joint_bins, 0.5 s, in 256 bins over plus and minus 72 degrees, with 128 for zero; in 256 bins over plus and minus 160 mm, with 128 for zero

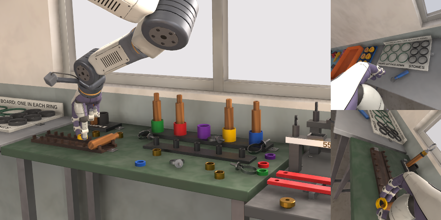R joints -11 61 -23 109 27 -37 37, 427 -356 862, 2 1 -100, 99 13 2, 20, tips 15 28 124, 24 63 125, 6 63 125, -10 41 57, -21 40 52. L joints 56 4 -45 93 17 -103 46, 609 -4 1147, 0 0 -100, -100 0 0, 96, tips 15 12 123, 21 -106 124, 4 -106 125, -13 -107 122, -28 -104 102. Torso joints 842. Base. Camera -955 -277 1220, 95 -21 -22, -23 -97 -3

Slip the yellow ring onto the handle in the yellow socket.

96 145 162 125 131 131 157 12 129 127 128 128 128 128 128 128 128 128 128 128 128 128 129 128 128 128 128 128 128 128 255 128 128 128 128 128 128 128 128 128 128 128 128 128 128 128 128 128 128 128
